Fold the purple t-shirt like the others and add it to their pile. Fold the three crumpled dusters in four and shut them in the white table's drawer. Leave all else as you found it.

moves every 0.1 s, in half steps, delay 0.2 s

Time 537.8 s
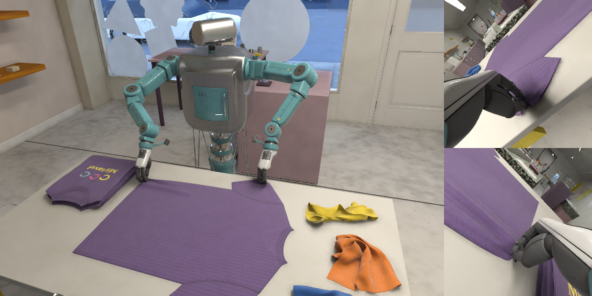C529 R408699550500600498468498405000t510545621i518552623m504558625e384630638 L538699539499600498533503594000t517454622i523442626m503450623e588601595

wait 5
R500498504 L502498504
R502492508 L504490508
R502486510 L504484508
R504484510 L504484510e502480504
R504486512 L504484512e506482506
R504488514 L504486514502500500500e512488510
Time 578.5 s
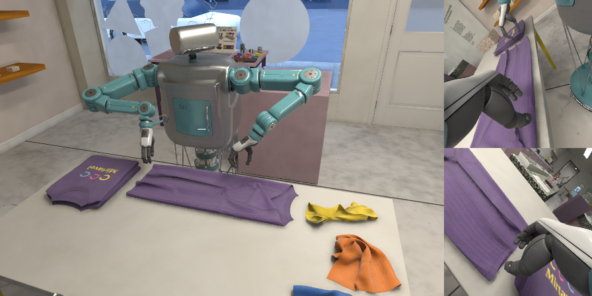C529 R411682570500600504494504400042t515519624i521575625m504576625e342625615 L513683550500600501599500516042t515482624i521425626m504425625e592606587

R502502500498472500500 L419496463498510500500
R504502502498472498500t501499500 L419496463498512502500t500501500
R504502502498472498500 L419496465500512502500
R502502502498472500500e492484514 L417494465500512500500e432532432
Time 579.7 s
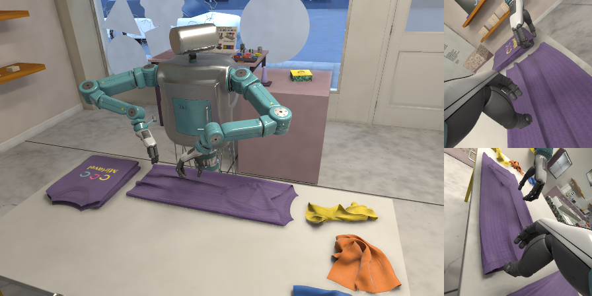C529 R413684571500600500555500416045t515517624i521577625m504577625e336618624 L458680527500600500599500489045t515483624i521423626m504423625e547632544

R504508500500478500500 L432512504498508502500
R504508500500478498500 L434514508498508502500
R504508500500476498500e502482488 L432514508500508500500
R504510500500476500500 L432514508500508500500
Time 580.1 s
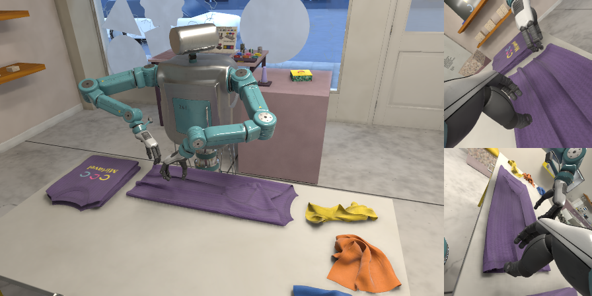C529 R414685571500600500567500426045t515517624i521577625m504577625e337616623 L445682526500600500599501483045t515483624i521423626m504423625e536634541

R504510498498478500500 L434514510500506502500
R506508500500478498500 L434514510500506502500
R504508500500476498500 L432514510500508502500
R504510500500476500500 L432514510498508502500
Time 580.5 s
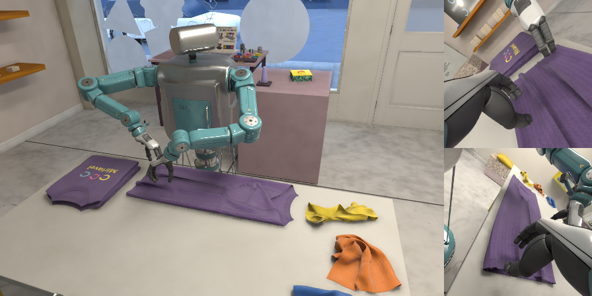C529 R415687571501600499580498440045t515517624i521577625m504577625e338613620 L428685528499600501597501477045t515483624i521423626m504423625e518636541

R504510500500476500500 L434516510498508502500
R506508500500478500500 L434514508500508502500
R504508500498478500500 L432514508500508502500
R504508500498478498500 L436512508498506502500
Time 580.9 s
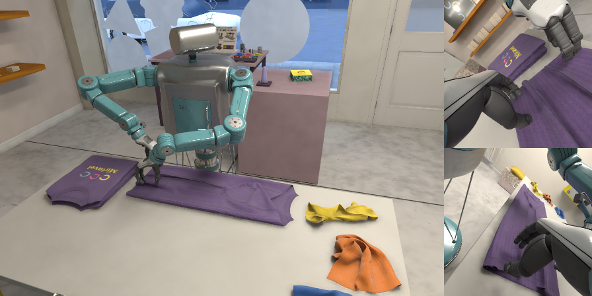C529 R416689571502600500589498454045t515517624i521577625m504577625e339611617 L416688530499600501596502472045t515483624i521423626m504423625e506637542

R502506500500486498500e506496488 L460508507498504500500
R502502500
hold
hold
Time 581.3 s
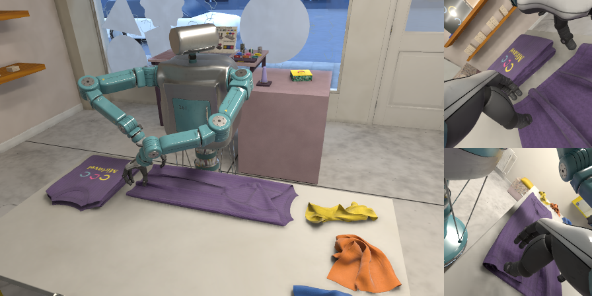C529 R417691571503600499594497467045t515517624i521577625m504577625e340610614 L403691532498600501595502467045t515483624i521423626m504423625e492636547

hold
hold
L500500498
L498502498
hold
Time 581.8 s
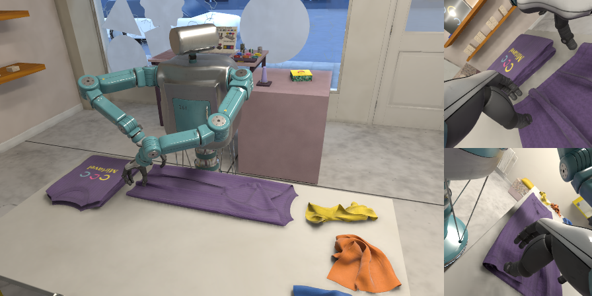C529 R417691571503600499594497467045t515517624i521577625m504577625e341610614 L403691532498600500594502467045t515483624i521423626m504423625e492636547

hold
hold
R500510500 L502510500
R500520500 L502520500
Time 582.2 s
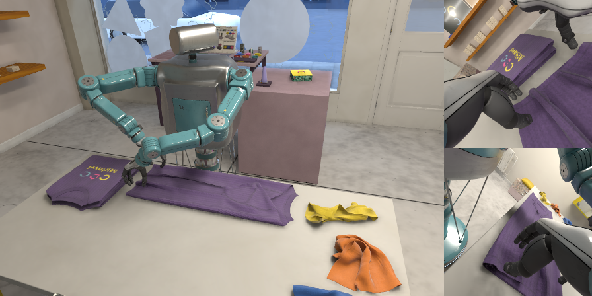C529 R417691571503600499594497467045t515517624i521577625m504577625e341610614 L403691532498600500594502467045t515483624i521423626m504423625e491636547

R500524500 L502524498
R502522500 L502520498
R502518500 L502516500
R500512500 L500514500
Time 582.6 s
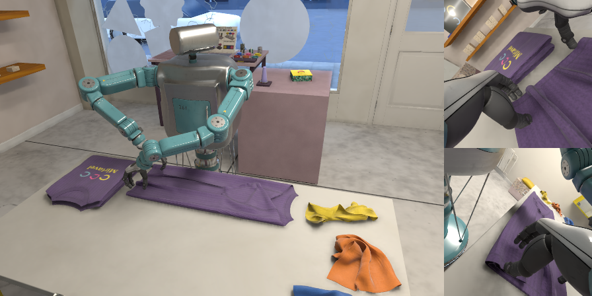C529 R417695571503600499594497467045t515517624i521577625m504577625e341613613 L403695531498600500594502467045t515483624i521423626m504423625e491638548

R498510500 L500512500
R500510500 L500508500
R500508500 L500508500
R500508500 L500508500
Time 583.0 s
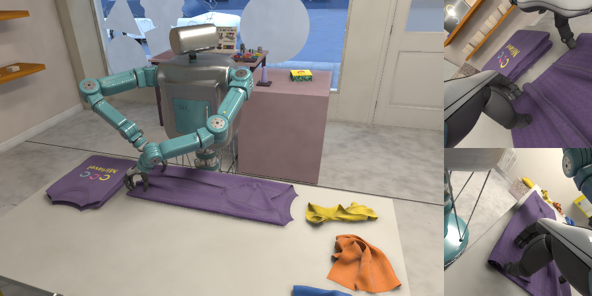C529 R417698571503600499594497467045t515517624i521577625m504577625e342614612 L403698531498600500594502467045t515483624i521423626m504423625e490639549

hold
hold
Rm501501500 Lm500500501
Rt500502500i500498500m501499500 Lt500499501i500502500m500502501
R502506500t500508499i500495499m500497499 L502504498t500493499i500505499m500502500
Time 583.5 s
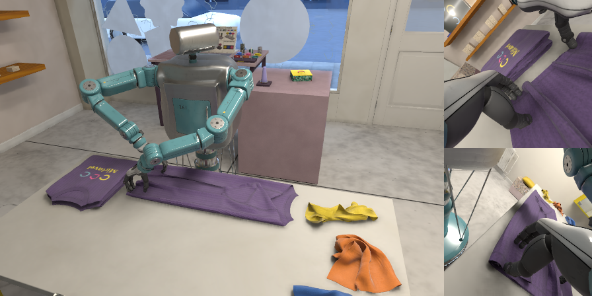C529 R417698571502600499594497467046t515516624i521577625m504577625e342614612 L403698531498600500595502467045t515483624i521423625m504423625e490640549

R504506498t501518497i499489498m500494498 L504506498t501483497i499511498m500505498
Rt502529493i499483497m500490498 L506506498t502471492i499518496m500509497
R504504498t503531490i499480495m500489497 L506504498t503470490i499520495m500511497
R504502498t502522492i500485496m500490498 Lt502478492i500516495m500510498
R504500498t501509498i500491498m500493500 L504502498t501490497i500509498
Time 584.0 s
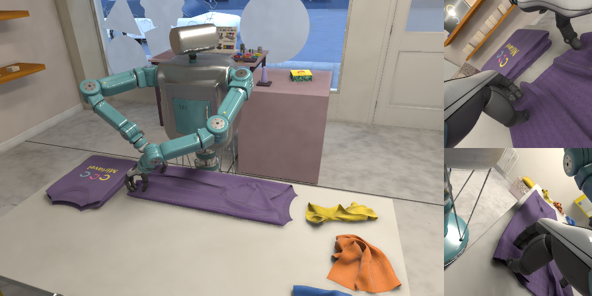C529 R418698570502600499594497467015t516537620i520564623m504569623e342615611 L404698531498600500594502467016t516464620i521436623m504430623e491640549

R504500498t500501501i500495499m500497501 L504502498t500497500i500505499m500503501
R504502498t500499502i500496500m500498501 L506500498t500499501i500504500
R504502498t499497502i500498500 L506502498t499502502i500503501m500501502
R504502498t499497502m500499501 L504502498
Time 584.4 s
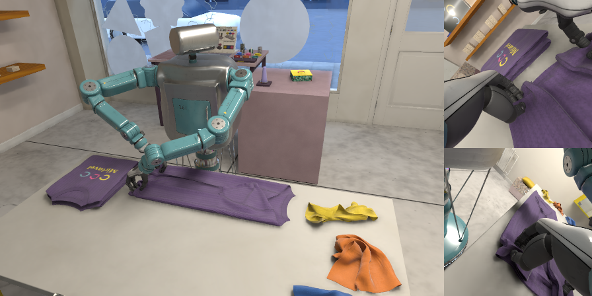C529 R419698570503600499594497467004t517542620i521560623m504562623e343615611 L405698531498600500595502467005t517458620i521440623m504437623e492640548

R504502498t499495502i500500501m500500501 L504502498t499502502i500502500
Rt499491503i500503502m500501502 L504504498i500502500m500502500
R504502498t499496502i500503501m500502501 L506504498
Rt500504500i500499500m500499500 L506504498t500498500i500503500m500502500
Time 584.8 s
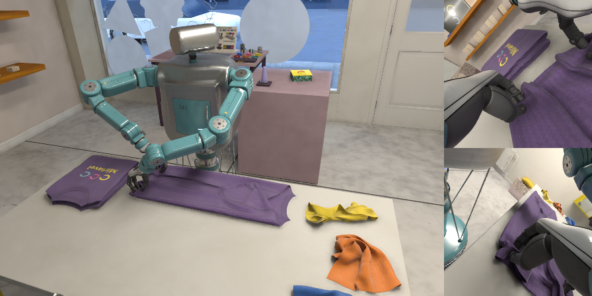C529 R419698570503600499594497467007t516538622i521560624m504561624e343615610 L406698531498600500594502467008t516461622i521440624m504437624e493640548

R504504500t501513496i500493497m500496498 L506504498t501491497i500508498m500504499
R504504498t502520492i500487495m500493497 L506504498t502485494i499512496m500506498
R504504498t503525488i499483493m500491496 Lt503477490i499517493m500509497
R504502498t503526487i499483493 L504504498t503476489i499518492m501509497
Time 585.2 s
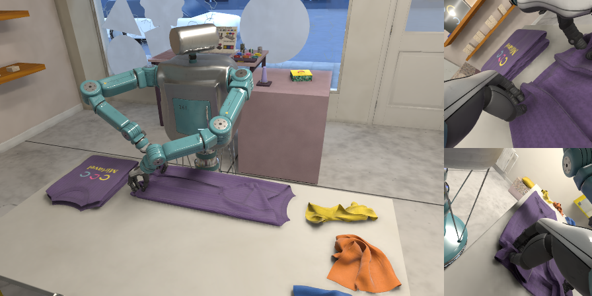C529 R420698570503600499594497467006t516539623i521560624m504561624e343615610 L406698530498600500594502467005t516461622i521441625m504439624e494640548

R504502498m501492497 L506504498t503475487i499519491
R504502498t504526487i500482493m501492497 L506504498t503474487i498521491m501509497
R504502498t504526487m501491497 L506504498m500509496
R504502500t503527486i499481492 Lt502473487
